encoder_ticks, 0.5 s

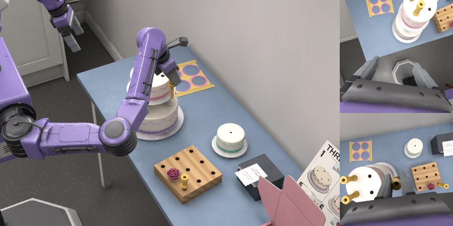R joints 99 40 103 91 43 112 9, 605 -169 304, 42 3 -91, 7 -100 0, 25. L joints 136 61 82 132 82 101 15, 376 148 334, 32 -16 -93, -44 -90 0, 94. Torso joints 665. Base. Camera -41 -1410 1474, 33 65 -69, 89 -45 1
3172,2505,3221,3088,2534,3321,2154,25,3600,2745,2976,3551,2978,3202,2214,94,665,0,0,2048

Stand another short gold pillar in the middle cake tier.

3233,2285,3201,2905,2539,3337,2162,0,3600,2743,2977,3550,2979,3201,2215,94,665,0,0,2048
